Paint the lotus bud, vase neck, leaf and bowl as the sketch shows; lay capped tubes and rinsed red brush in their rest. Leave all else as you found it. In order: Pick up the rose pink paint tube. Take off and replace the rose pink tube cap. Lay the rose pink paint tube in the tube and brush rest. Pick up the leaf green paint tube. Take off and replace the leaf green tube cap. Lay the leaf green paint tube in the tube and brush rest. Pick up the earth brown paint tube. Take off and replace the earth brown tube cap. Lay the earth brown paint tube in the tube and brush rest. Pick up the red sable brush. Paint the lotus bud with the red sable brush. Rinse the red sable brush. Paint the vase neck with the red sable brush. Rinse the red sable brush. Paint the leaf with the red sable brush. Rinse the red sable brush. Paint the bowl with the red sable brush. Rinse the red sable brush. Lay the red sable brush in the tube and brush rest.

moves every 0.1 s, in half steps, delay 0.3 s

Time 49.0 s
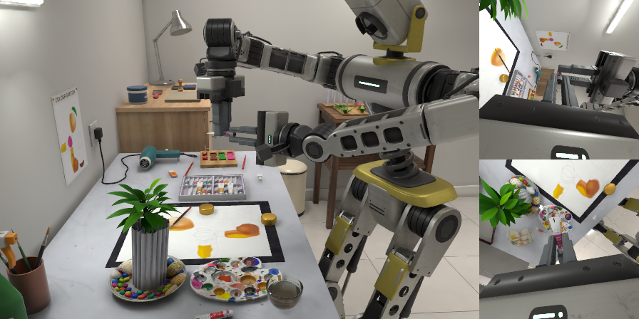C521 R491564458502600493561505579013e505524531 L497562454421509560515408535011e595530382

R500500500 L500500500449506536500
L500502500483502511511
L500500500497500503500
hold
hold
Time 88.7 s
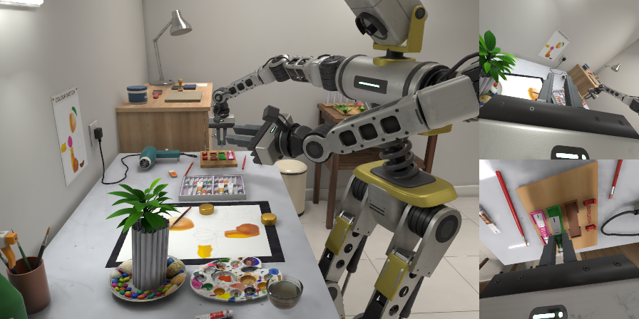C521 R479629649499600509400499493013e540544618 L496562454420509560549453573022e593525384

R499548502500496500500
R500538500
R500526500
R500512500
R502504501500500500511
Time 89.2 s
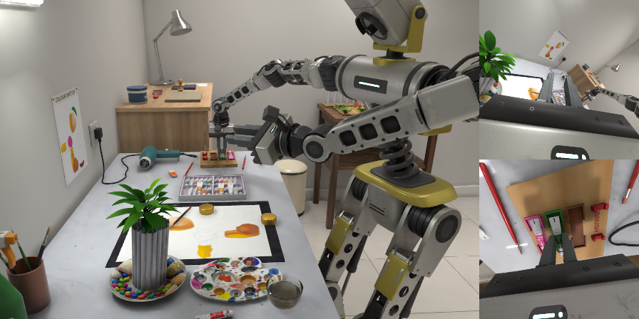C521 R479642649499600508401500489013e534549614 L496562454420509560549453573022e593525384

hold
hold
hold
hold
hold
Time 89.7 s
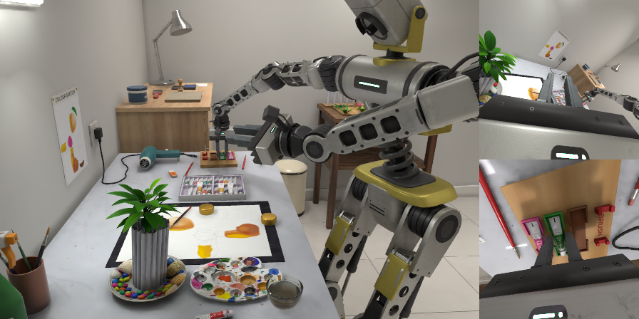C521 R480643649499600508401500489024e533550613 L496562454420509560549453573022e593525384

R498472499
R501448498500498500506
R508450499500490500500
R514466499500474497500
R528480498497448495500
R542486494494424495500
R549490494495414496500
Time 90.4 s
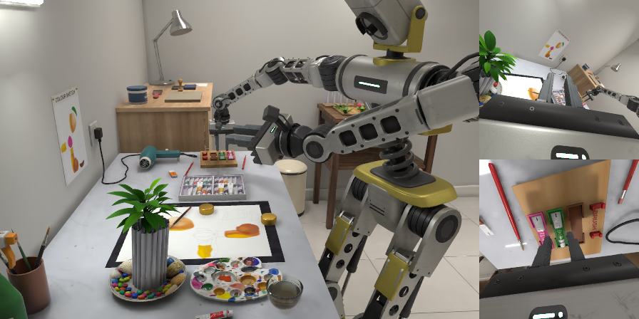C521 R481634649499600508401500483030e539544618 L497562454420509560549453573022e593525384

R548492493495410496500
R546494492494410495500e546488517
R546494492494410498500e545490515
R546496492494410498500e545490512
R546496492496410499500e543492510
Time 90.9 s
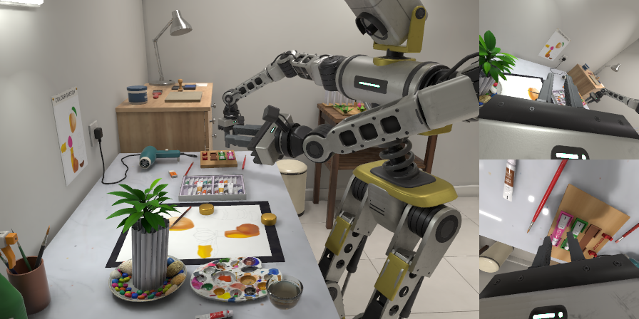C521 R492630647499600504440502420030e552539623 L496562454420509560549453573022e593525384

R543498489494410500500
R543498492494410500500
R543498492496410502500
R542498491495410503500e540500505
R540500489495410503500e541504504
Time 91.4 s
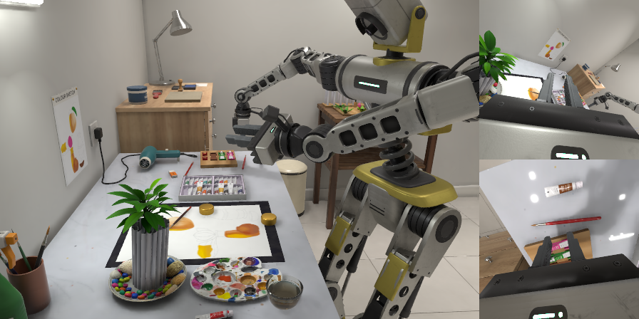C521 R505629645499600498521498402030e564536626 L496562454420509560549453573022e593525384

R540502489495410503500
R540502489493410505500
R537504490495414506500
R531510492495428506500e530506499
R524512494496446505500e521510500
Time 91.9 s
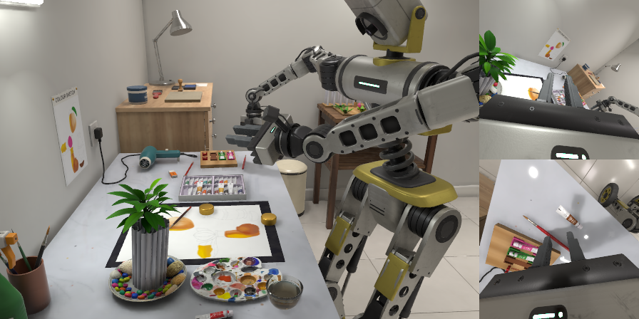C521 R516629642500600493588497453030e575536627 L496562454420509560549453573022e593525384

R511508496499470502500e511504499
hold
hold
R500500500
hold
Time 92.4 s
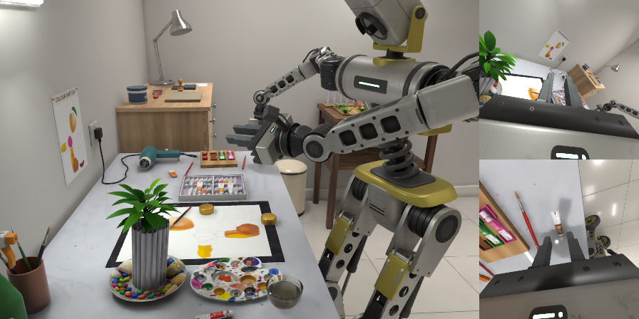C521 R523632640500599490600500502030e579537627 L496562454420509560549453573022e593525384

hold
R500500503
hold
hold
hold
R500524494499500502497
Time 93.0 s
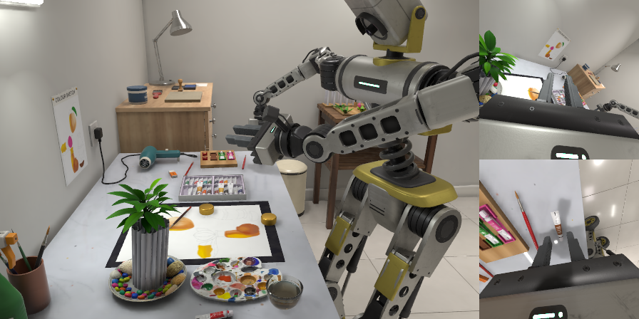C521 R523632641501599490600500501030e579537627 L496562454420509560549453573022e593525384

R498548490
R498554490500500500497
R498550493
R500540497
R500528500
R500514500
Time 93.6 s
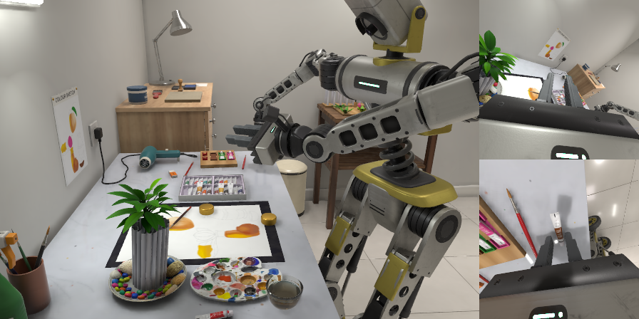C521 R522641639500599489600500501024e574541627 L496562454420509560549453573022e593525384

hold
R500500500
R500500500500500500497
R500500500500500500496
hold
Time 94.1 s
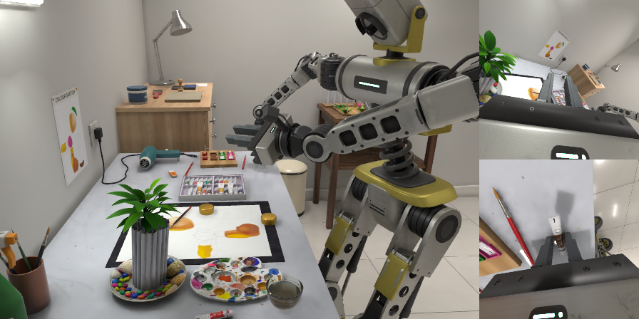C521 R522646639500599489600500501024e571542627 L496562454420509560549453573022e593525384

R500500500500500500497
hold
R500500500500500500497
hold
hold
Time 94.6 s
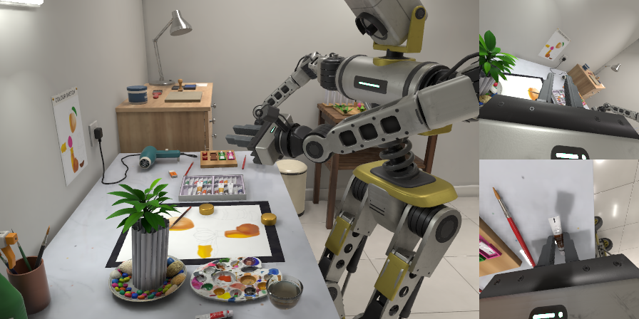C521 R522646638500599489600500501017e571542627 L496562454420509560549453573022e593525384

R500500500500500500497
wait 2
R500474500e520494501
R500448497
R497432485500498503500
R489424467500492503500
R479418441500486503500e529468496
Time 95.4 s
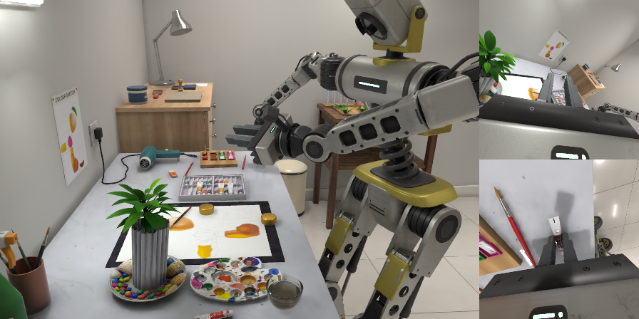C521 R522642638500599489600500501015e575540627 L496562454420509560549453573022e593525384

R472416419499482504500e527478496
R469418406500480506500
R469424401500480506500
R468432395500480503500
R468434392500480503500
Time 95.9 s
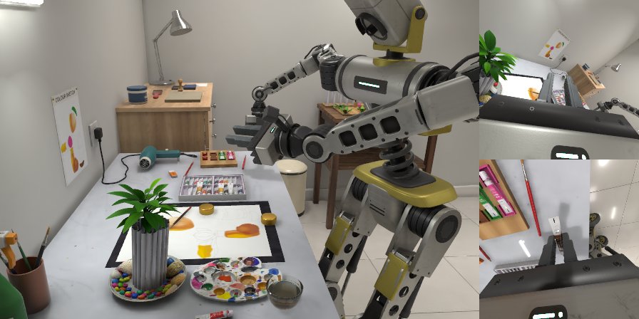C521 R517620623497599490599504512015e583532626 L496562454420509560549453573022e593524384

R469438391500480503500e463510503
R471442389502480501500
R467446386500480500500
R469450385500480500500
R470452383500482500500
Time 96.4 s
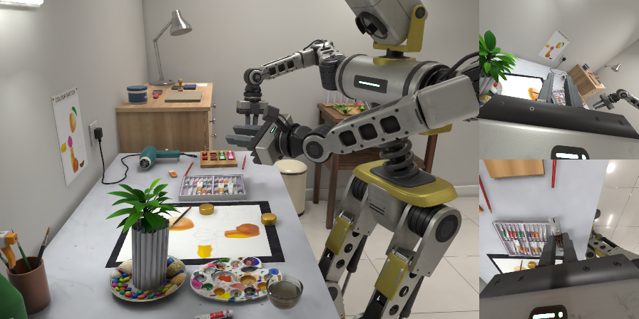C521 R509602594496599491595507531015e574532626 L496563454420509560549453573022e593525384

R470454383502482501500
R470456383502482501500
R470458383500482500500
R470460381500482500500
R471462379500484500500e383514412
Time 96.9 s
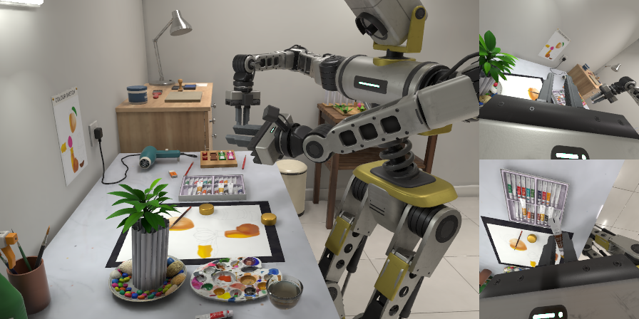C521 R500588562497600492587506548015e544539620 L496562454420509559549453573022e593525384

R472464377501484498500e395504401
R475464377501482498500e407498390
R476468376500484497500e420492383
R476470376500484497500e437478385 Le504504498
R479472375501484498500e451468381
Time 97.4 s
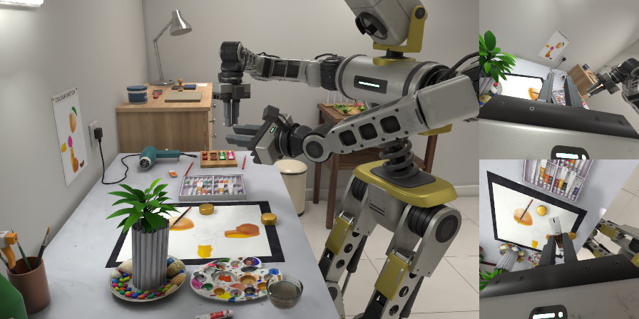C521 R492577528499600493578505562015e513542594 L496562454420509559549453573022e593524384

R481472374500484500500e465456379
R482476375498484499500e480454384
R483476374500486497500
R489478373500486497500
R497482380500488497500
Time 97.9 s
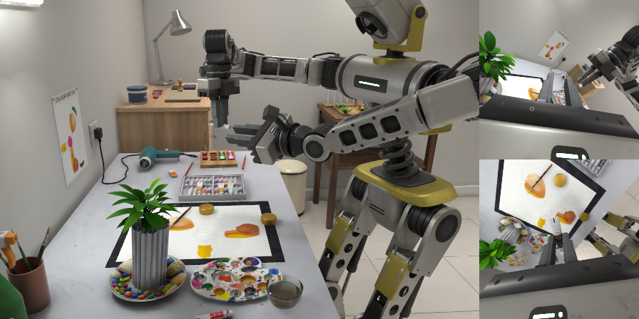C521 R486569494503600494568502573015e501533561 L496563454420509559549453573022e593525384

R508488407498492499500
R515494439497494500500
R509498471
hold
hold
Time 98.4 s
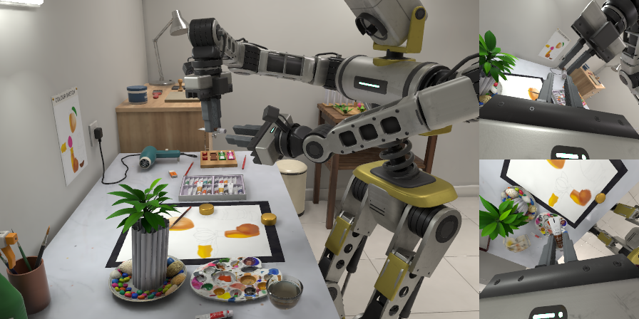C521 R486564464507600495560500580015e504528532 L496562454420509559549453573022e593525384

hold
R506500492500500500495
R513500485
R517500483
R517498486500500500504
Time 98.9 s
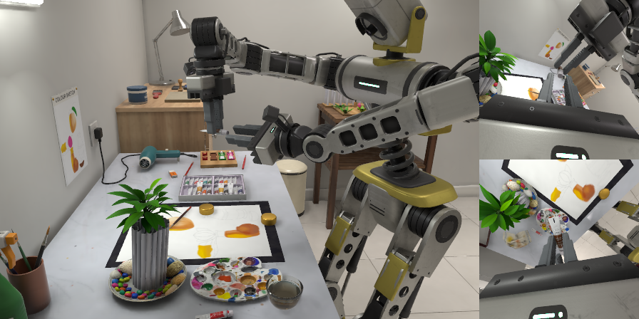C521 R487563461506600495560501580015e505528530 L496562454420509560549453573022e593525384

R511498493
hold
R500500500
L500500500498500499495
hold
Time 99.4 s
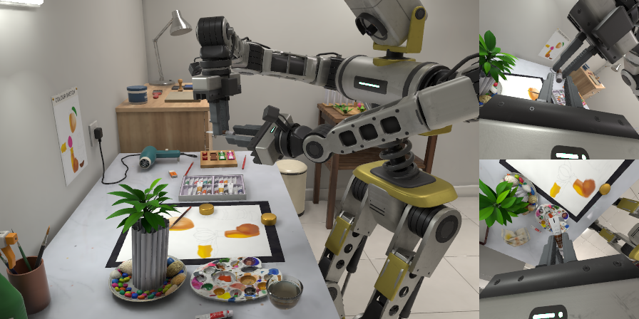C521 R491563458506600495560501580013e506527528 L496562454420509560549453573022e593525384

L500500500500500500495
hold
L500500500500500500496
hold
L500500500507500495500
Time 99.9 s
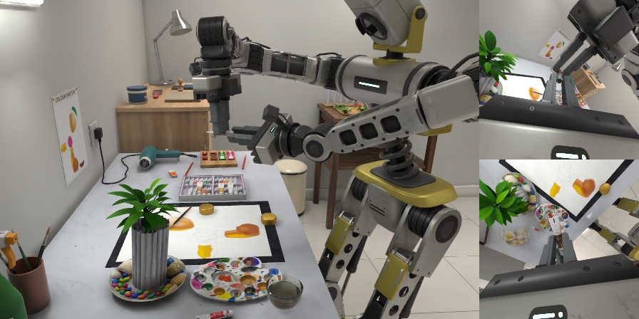C521 R491563458506600495560500580013e506527528 L496562454420510559549453573012e593525384

R500500500495500503500 L500500500537496471500
R500500500489502507500 L500500500571492447497e506520492
R500500500488502508500 L500500500584490437500
R500500500488502508500 L500500500585490436500
R500500500488500508500 L500500500587488434500
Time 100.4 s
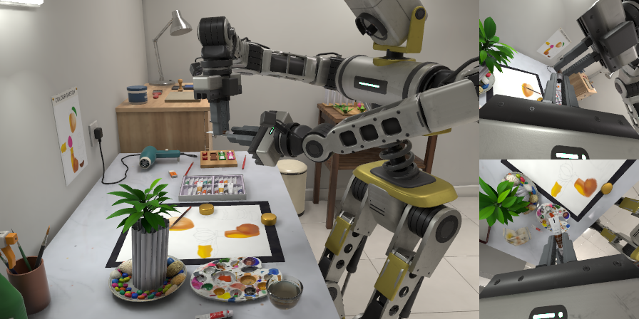C521 R491563458504599491560505580013e505528531 L496562454420510560534425557011e594527383

R498498499488500508500 L500500500587488434500e507530495
R498498499488502508500 L500500500588490436500
R500500500488502508500 L500500500588490436500
R500500500488502511500 L500502500587490434500
R500498500489502509500 L500500500585490436500
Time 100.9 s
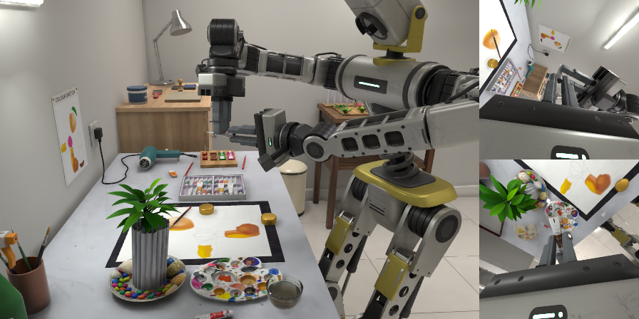C521 R490563458496598479560519578013e503530538 L496562454420509560474405481011e596537381

R498500499488502508500 L500502500585490436500
R498500499488500508500 L500502500580490439500
L500500500549494463500
R500498500 L502500501516498487500
hold
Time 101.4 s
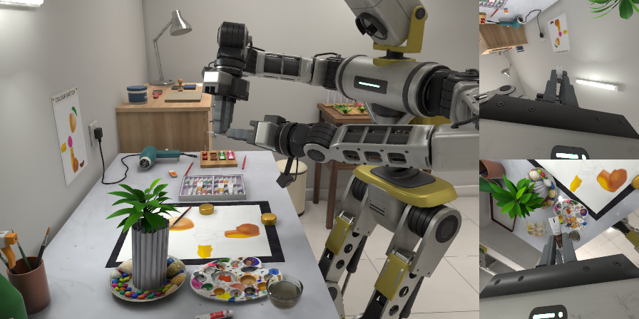C521 R490563458487594468559533574013e501531545 L496562454420510560440477423011e599546380

hold
R499498502493502505508 L499500502536496473500
R498498499488502508500 L500502500573492447500
R500500500488502508500 L502502501584490437500
R500500500488502508500 L500502500585490436500
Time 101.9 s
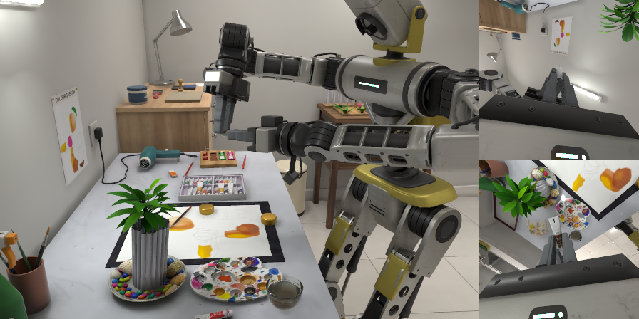C521 R490563458485593466558536573013e501532546 L496562454420510559440501420011e599546380

R498498499488502508508 L500500500587490434500
R498500499488502508500 L500500500587490434500
R498500499487502510500 L502500501585490436500
R500500500488502511500 L500500503585490436500
R500498500489502509500 L500500503585490436500
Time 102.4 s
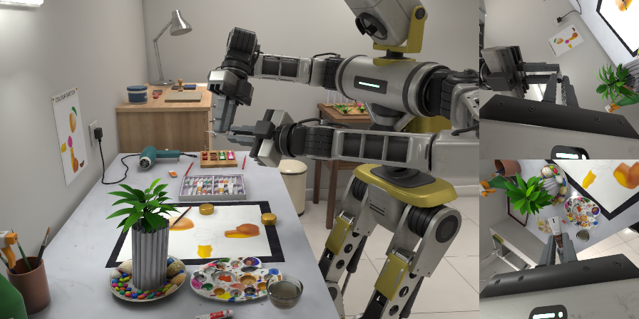C521 R490563458477587456556549567015e501534552 L496562454420510560477586455011e599549380

R498498499488502508500 L500502500585490436500
R498500499488502508500 L500502500585490436500
R500500500488502508500 L500502500585490436500
R500498500487500510500 L502500501585490436500
R500498500487500510500 L500500500585490436500
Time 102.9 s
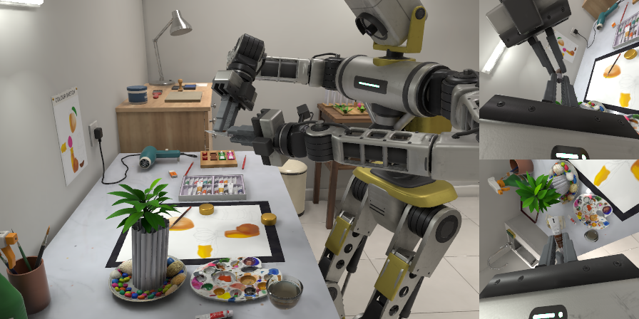C521 R490563458468579447552561560015e501536557 L496562454420509560536587535011e599550380

R500500500488502508500 L500502500587490434500
R498500499488502508500 L500502500587490434500
R498500499488502508500 L500500500585490436500
R500500500489502509500 L499502502585490436500
R500500500489502509500 L499502502585490436500
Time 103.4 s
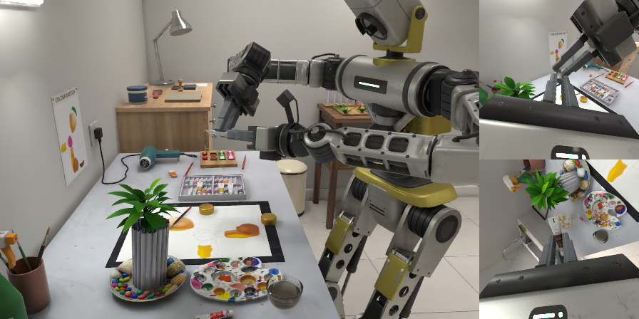C521 R490563458461569438547572551015e501540562 L496562454420509560560501580011e600552380

R500498500488500508500 L500500500585490436500
R500500500488500508500 L500500500585490436500e504514501
R500498500487502510500 L500500500585490436500
R500500500488502508500 L500502500585490436500
R500500500488500508500 L500502500585490436500
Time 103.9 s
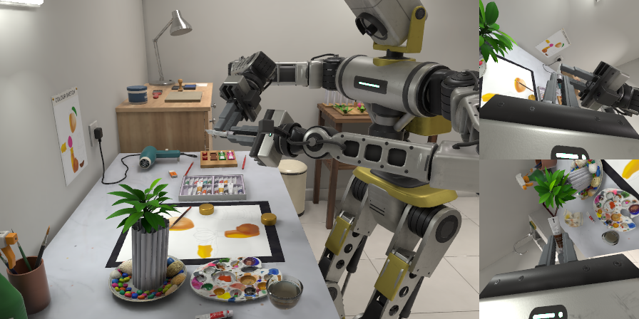C521 R490563458455558432541581542015e501543565 L496562454420509560524415546011e600556381

R500498500488502508500 L500502500587488434500
R500498500488502508500 L500502500587488434500
R498498499487502510500e504512508 L500502500585490436500e501532511
R498498499488502511500 L499502502585490436500
R500498500489500509500 L499502502585490436500
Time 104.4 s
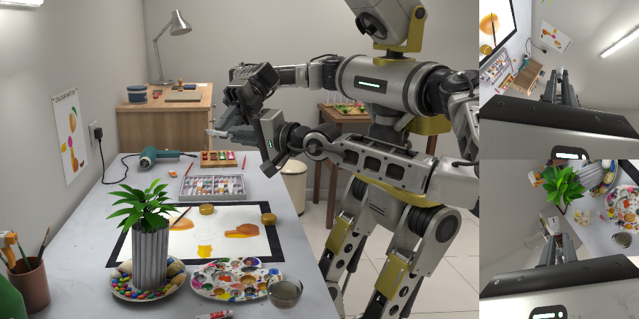C521 R490563458450546427535588532015e502548568 L497562454420510559464413466011e601567384

R500498500488500508500 L500502500580490439500
R497498500 L500502500549494463500
R493500505 L500502500516498487500
R477502518
R465504526
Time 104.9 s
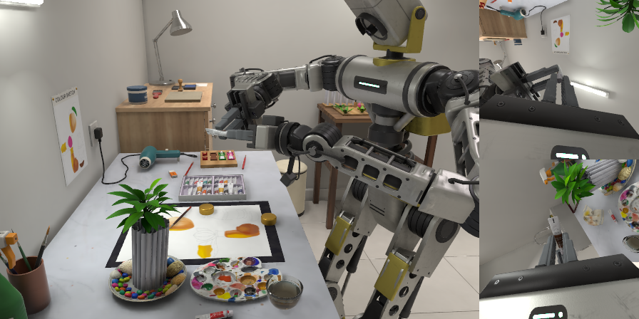C521 R490563458446534423528593522015e503552570 L496562454420509560440483422011e602574387

R475504518
R492502506
hold
hold
R491510516503498503500
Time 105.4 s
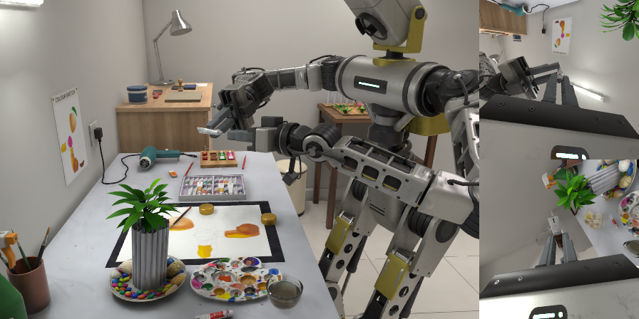C521 R484563462446534423528593522014e505552575 L496562454420510560439484422011e602574387

R484522531510490506500
R498550537527476512500
R517578533542460522500
R526598503545448530500e500478506
R525610474544444535500e483480465
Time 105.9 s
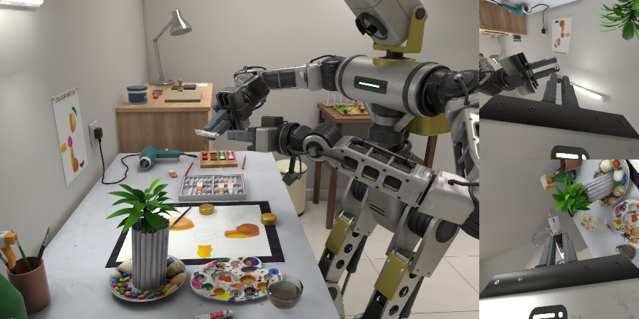C521 R483569467451540422520592534014e507550582 L496562454420510560439484422011e602574387

R518610445539446535500
R511604425529452534500
R505596413521458531500
R499590408517462530500
R495582407512468526500
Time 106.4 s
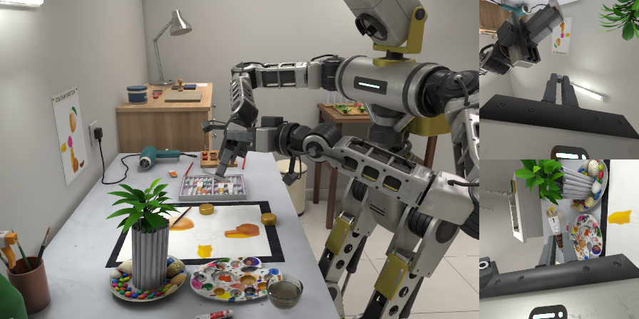C521 R488598458474557422468571563014e503547571 L496562454420510560440484422011e601574387

R491578411509474523500
R493562434504484517500
R496544458502492510500
R498524480502496504500
hold
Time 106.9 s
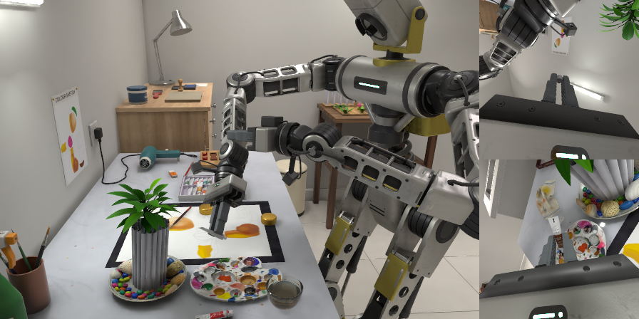C521 R487620435482561422437554556014e502553541 L496562454420510560440484422011e601574387

R500500500
hold
R500504500
R500520500
R500540500
R499552502
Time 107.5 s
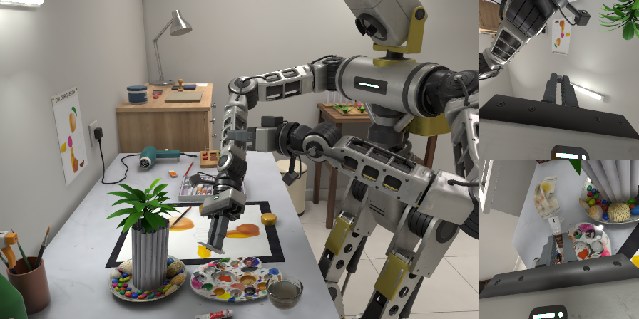C521 R486623432483561423435552555014e503554537 L496562454420510560439484422011e601574387

R499556502
R500546500
R501530498
R499516502
hold
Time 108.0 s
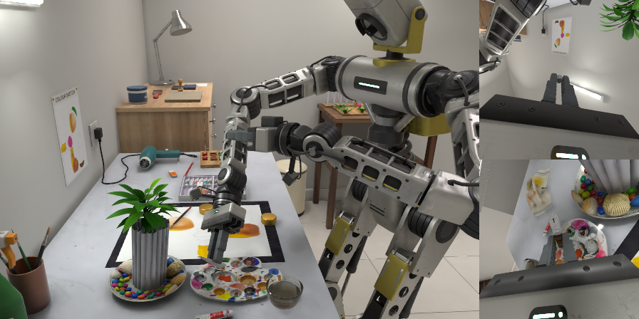C521 R486635433483561423435552555014e506564535 L496562454420510560440484422011e601574387

R500500500
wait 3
R500500500500500500504 L500500500500500500496
L500500500500500500504
hold
hold
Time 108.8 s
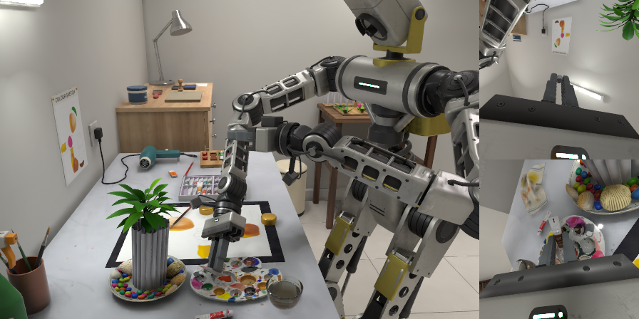C521 R486638433483561423435552556014e507566535 L496562454420510560439484422011e601574387

R500500500500500500504
hold
hold
R500500500500500500508
hold
hold
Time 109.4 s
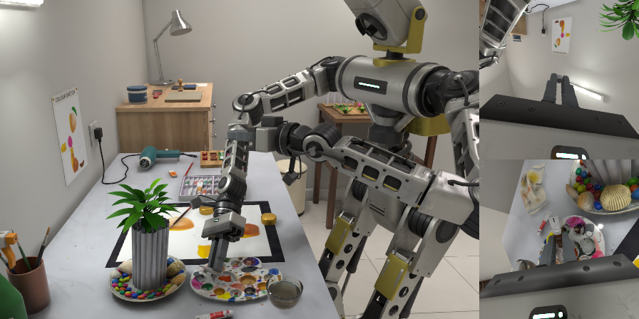C521 R486638433483561423435552556013e507566535 L496562454420510560439484422011e601574387

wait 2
R500480500
R502460504500502497500
R505450519501510480500
R512446539502520460500
R511426559503534447500
R509404570499544442500
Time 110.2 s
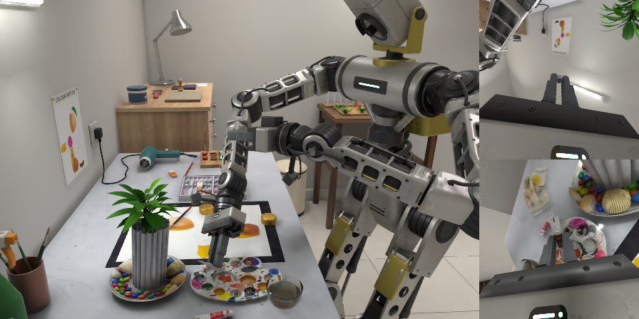C521 R487632433483561423438554557014e504559538 L496562454420510560439484422011e601574387

R502390572495548446500
R495384569493552455500
R486378564487554466500
R478374557482554475500e514472585
R472372549479554485500e516476568
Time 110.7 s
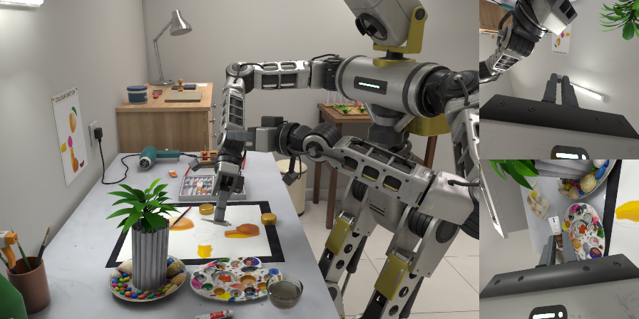C521 R488608450486567427493573568014e501541559 L496562454420510560439484422011e601574387

R471372541474552494500e516486553
R481390526474544499500e511490530
R494414508479534503500 Le500500497
R509450492488520505500
R519480484 L500500500
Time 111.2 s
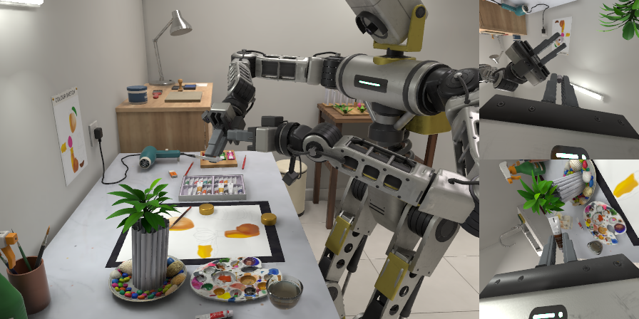C521 R482573464460557428536582545014e504536576 L496562454420510560439484422011e602574387

R513496488
R504500495498500499500
hold
R500500500500500500500
R501500498
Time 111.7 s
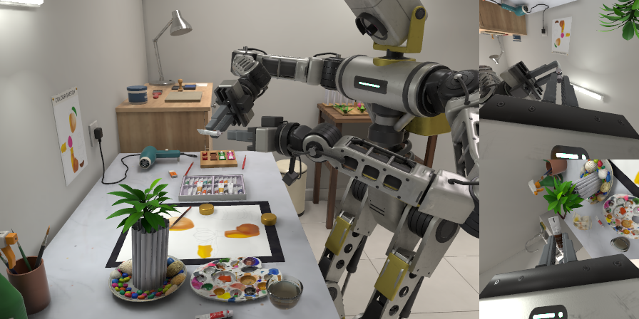C521 R484564463450550429539586533014e504535573 L496562454420510560440484422011e602573387

R508500494502498501500
R515500489
R517500486502498501500
R516500487
R511498493
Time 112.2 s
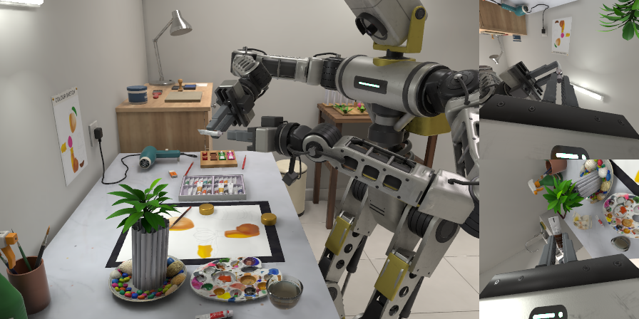C521 R486564462451550429538586534014e503535572 L496562454420510560439484422011e602573387

hold
hold
hold
R500500497
R501500496
